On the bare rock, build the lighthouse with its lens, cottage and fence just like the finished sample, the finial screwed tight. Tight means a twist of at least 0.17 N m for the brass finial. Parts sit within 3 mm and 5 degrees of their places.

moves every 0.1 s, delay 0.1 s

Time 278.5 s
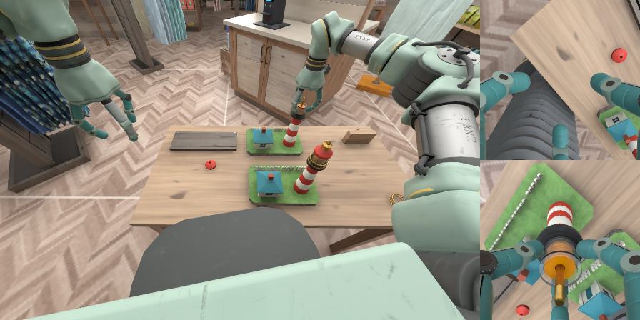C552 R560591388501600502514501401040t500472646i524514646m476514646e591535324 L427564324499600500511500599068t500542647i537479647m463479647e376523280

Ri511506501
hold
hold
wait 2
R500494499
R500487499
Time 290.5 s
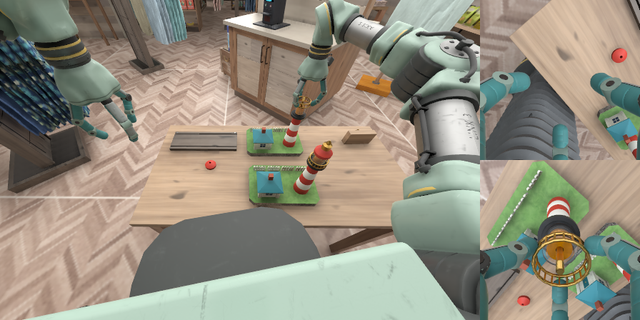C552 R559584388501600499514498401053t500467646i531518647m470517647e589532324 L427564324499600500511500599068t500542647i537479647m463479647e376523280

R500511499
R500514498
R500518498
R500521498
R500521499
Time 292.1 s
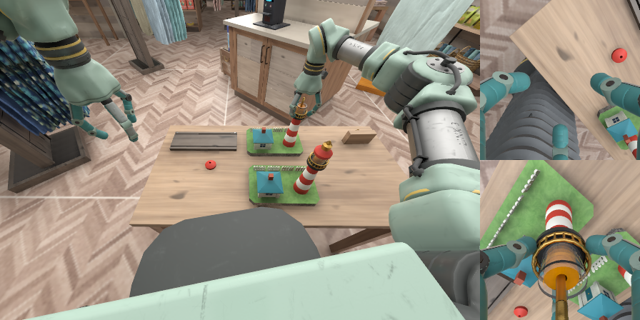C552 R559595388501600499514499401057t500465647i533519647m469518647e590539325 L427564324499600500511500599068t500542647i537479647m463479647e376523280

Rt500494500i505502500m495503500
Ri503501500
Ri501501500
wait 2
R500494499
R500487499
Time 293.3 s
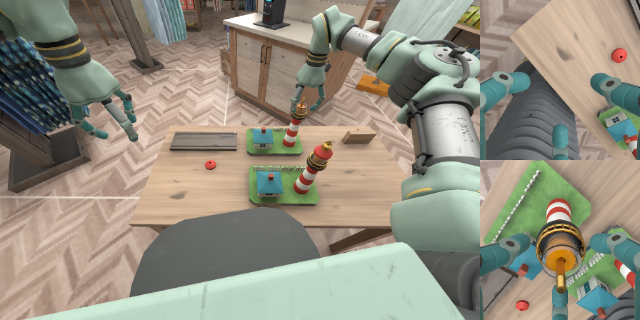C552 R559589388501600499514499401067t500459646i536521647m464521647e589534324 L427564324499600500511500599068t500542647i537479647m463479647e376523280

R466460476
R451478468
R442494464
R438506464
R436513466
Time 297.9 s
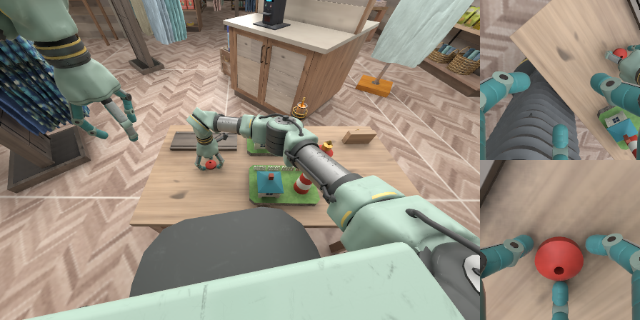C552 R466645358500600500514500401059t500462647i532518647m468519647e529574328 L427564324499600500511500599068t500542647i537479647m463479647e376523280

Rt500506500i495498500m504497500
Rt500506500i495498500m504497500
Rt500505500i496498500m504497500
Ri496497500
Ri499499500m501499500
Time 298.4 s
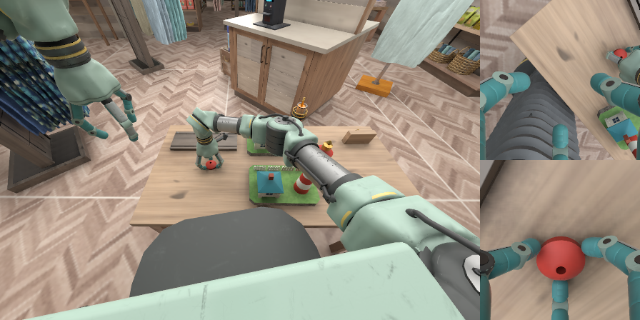C552 R466645358500600500514500401046t500470647i528516647m473516647e529574328 L427564325499600500511500599068t500542647i537479647m463479647e376523280

Rt500506498i493496498m507496498
Rt500511496i487493495m513492495
Rt500514495i483490493m517490493
R502499499t500513495i484491493
R503492500
R504484500501499500500i485492494
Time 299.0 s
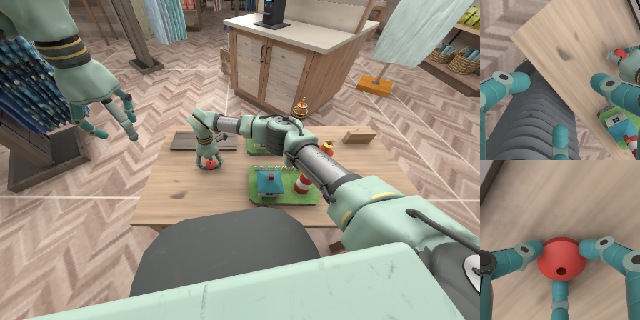C552 R466645358500600500514500401042t500473646i525515646m474515646e529574328 L427564324499600500511500599068t500542647i537479647m463479647e376523280

R506471501501496500500
R509461503500492500500
R515451506500487500500
R523444510500483500500
R532440514500479500500
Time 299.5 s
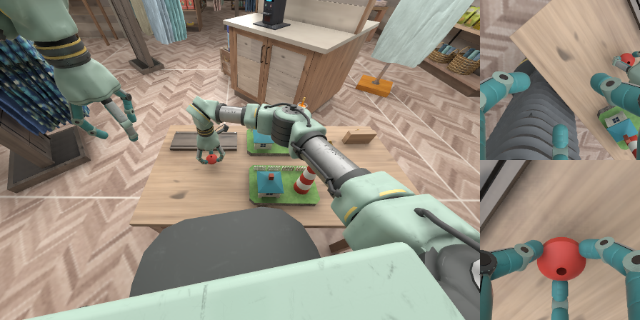C552 R469633360500600501523501403042t500473646i525515646m474515646e532567330 L427564324499600500511500599068t500542647i537479647m463479647e376523280

R539439515500478500500e532460510
R545441516499477500500
R549443515499477500500
R553446514500477500500
R556448513500477500500
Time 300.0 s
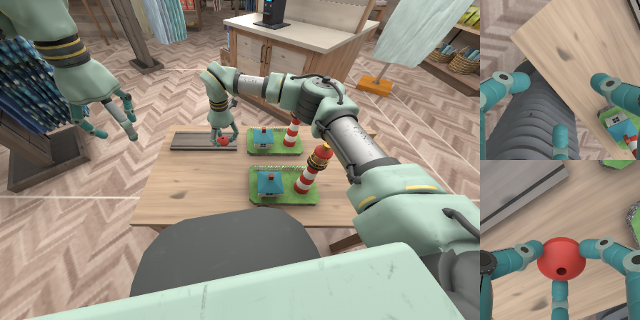C552 R484611366500600500550500413042t500473646i525515646m474515646e546552334 L427564324499600500511500599068t500542647i537479647m463479647e376523280

R559451512500477500500
R561453511500477500500
R563456509500477500500
R564458508500477500500
R566460507500477499500
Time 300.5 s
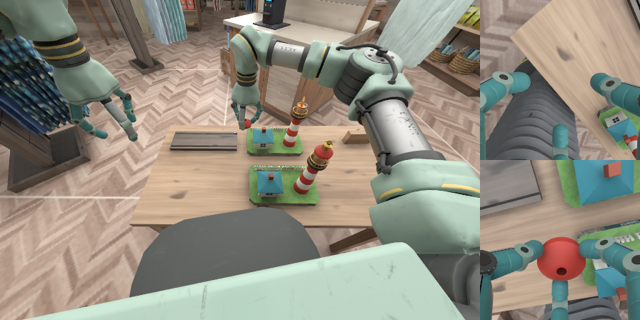C552 R503595370499600501571501430042t500473646i525515646m474515646e564538332 L427564324499600500511500599068t500542647i537479647m463479647e376523280

R567462506499477499500
R568464506499477499500
R569467506500477500500
R569470506500477500500
R569474507500477500500
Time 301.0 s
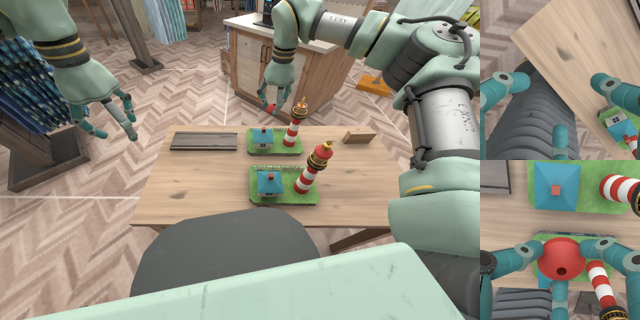C552 R531580373500600500590500457042t500473646i525515646m474515646e581527326 L427564324499600500511500599068t500542647i537479647m463479647e376523280

R563480509500477500500
R556486511500479500500
R544492512500483500500
R532496512500488499500i485493494m517490493
R520498509500493499500
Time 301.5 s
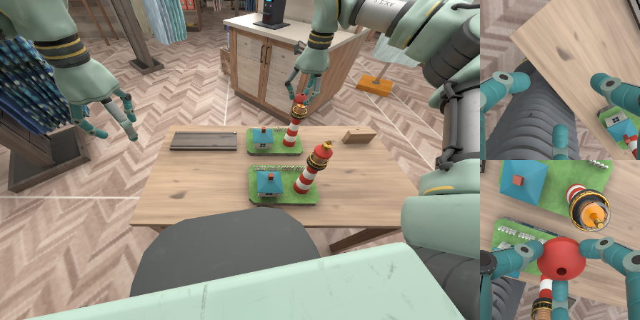C552 R554576380499600500599501483042t500473646i525515646m474515646e595525322 L429566327499600500511500599068t500542647i537479647m463479647e378525282

hold
hold
hold
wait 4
R498499498
hold
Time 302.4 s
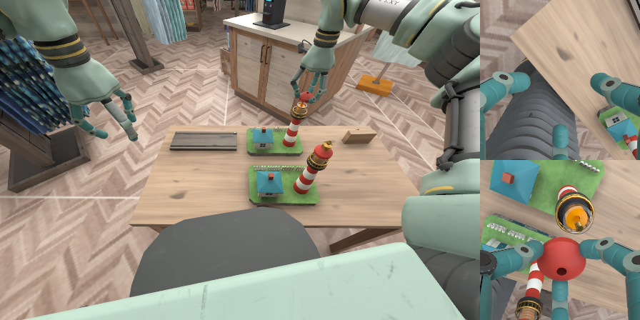C552 R557574380500600500599500487042t500473646i525515646m474515646e593522319 L427564324499600500511500599068t500542647i537479647m463479647e376523280

hold
hold
hold
R501499504
R503500510
R505501517499500500500
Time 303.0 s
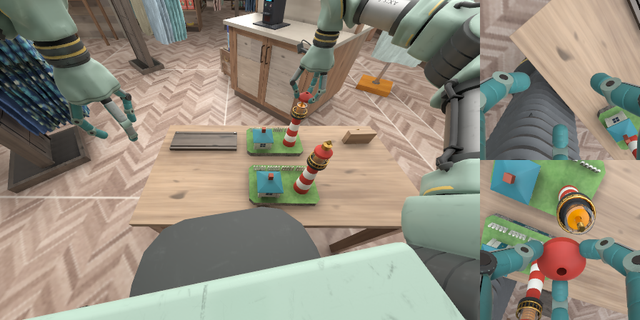C552 R556574379500600500599500487042t500473646i525515646m474515646e593522319 L427564324499600500511500599068t500542647i537479647m463479647e376523280

R506502521
R505502519
R504503515
R503505508500500499500
R502507503
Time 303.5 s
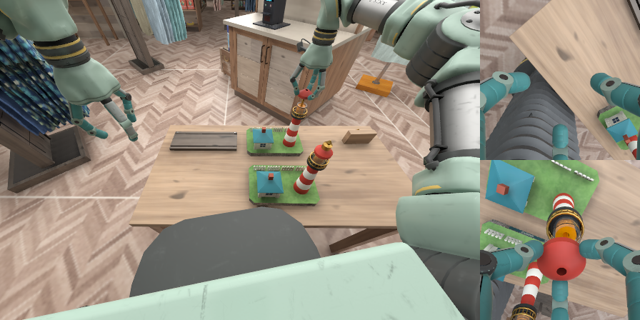C552 R558575387500600499599500487042t500473646i525515646m474515646e587523322 L427564324499600500511500599068t500542647i537479647m463479647e376523280

R501508500
R500508499
R500509499
R500511499
R500514498t499511496m518491492
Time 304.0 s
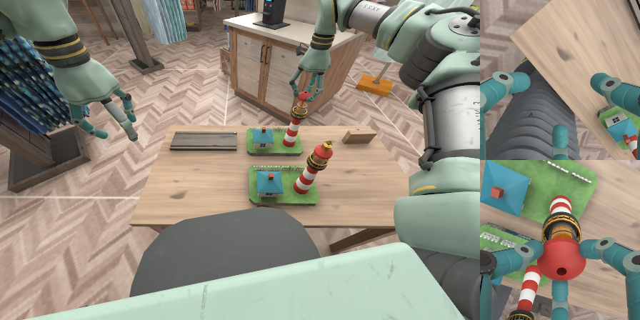C552 R559578388501600499599499487042t500473646i525515646m474515646e586524323 L427564324499600500511500599068t500542647i537479647m463479647e376523280

R500517498
R500516498
R500513498
hold
hold
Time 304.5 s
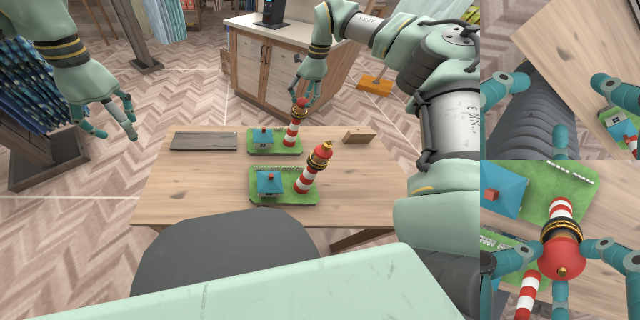C552 R559584388501600499599499487042t500473646i525515646m474515646e587528324 L427564324499600500511500599068t500542647i537479647m463479647e376523280

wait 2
Rt500506498i492497498m509495497
Rt500499500i499500500m501500500
Rt500498500i501501500m499501500
Rt500497500i502501500m498501500
Rt500497500i503502500m497502500
Rt500493500i505503500m495503500
R500499499m496502500
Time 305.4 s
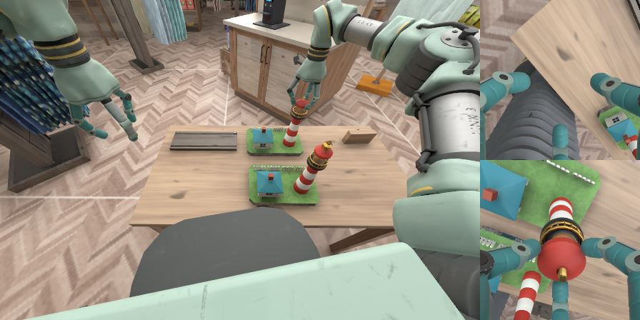C552 R559585388501600499599499487047t500470646i527516646m472516646e588529324 L427564324499600500511500599068t500542647i537479647m463479647e376523280

Ri503501500
hold
Rt500499500
R500494498
R500487498
R502475497
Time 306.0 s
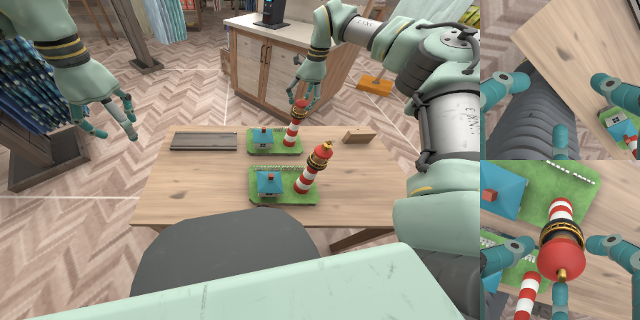C552 R559585388501600499599499487058t500463646i532518646m468519647e587529324 L427564324499600500511500599068t500542647i537479647m463479647e376523280

R505463495
R516460489
R532464479
R547479470e543494474
R556499463500500501500
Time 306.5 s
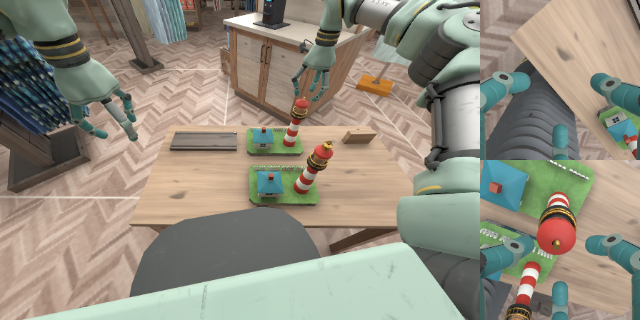C552 R562574386501600499599499487058t500463646i532518646m468519647e589522321 L427564324499600500511500599068t500542647i537479647m463479647e376523280

R558519462
R555535464
R548543469
R540545474500500500500
R531540479
